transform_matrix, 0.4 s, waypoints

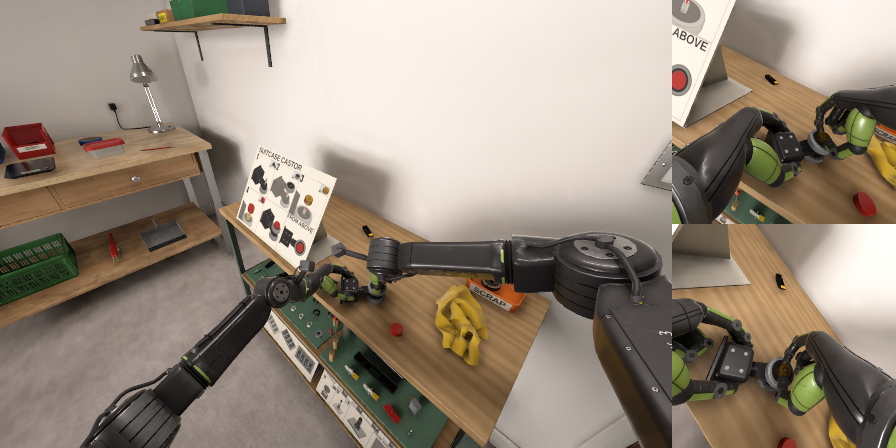R 588 -130 41, 0 2 -100, 93 -37 -1, 6, tips 17 32 106, 21 63 107, 6 43 67, -9 40 60, -21 39 54. L 595 -56 29, -7 -82 -56, -99 11 -3, 45, tips 20 -17 124, 25 -78 125, 8 -77 125, -10 -43 56, -22 -41 51. Base. Camera 108 -3 573, 83 -2 -56, -3 -100 0
right matrix: 0.368 0.930 -0.003 0.588 0.930 -0.367 0.015 -0.130 0.013 -0.009 -1.000 0.041; gripper: 0.006; thumb: 0.017 0.032 0.106; index: 0.021 0.063 0.107; middle: 0.006 0.043 0.067; ring: -0.009 0.040 0.060; little: -0.021 0.039 0.054
left matrix: -0.090 -0.993 -0.072 0.595 -0.555 0.110 -0.825 -0.056 0.827 -0.034 -0.561 0.029; gripper: 0.045; thumb: 0.020 -0.017 0.124; index: 0.025 -0.078 0.125; middle: 0.008 -0.077 0.125; ring: -0.010 -0.043 0.056; little: -0.022 -0.041 0.051
base: 0.000 0.000 0.000

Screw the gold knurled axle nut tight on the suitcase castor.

right matrix: 0.959 0.283 -0.004 0.589 0.283 -0.959 0.006 -0.127 -0.002 -0.007 -1.000 0.040; gripper: 0.000; thumb: 0.018 0.037 0.103; index: 0.019 0.057 0.104; middle: 0.006 0.043 0.064; ring: -0.009 0.040 0.057; little: -0.021 0.041 0.051
left matrix: -0.072 -0.993 -0.091 0.592 -0.570 0.116 -0.814 -0.054 0.819 -0.006 -0.574 0.014; gripper: 0.030; thumb: 0.022 -0.070 0.099; index: 0.021 -0.047 0.116; middle: 0.005 -0.049 0.114; little: -0.021 -0.041 0.051
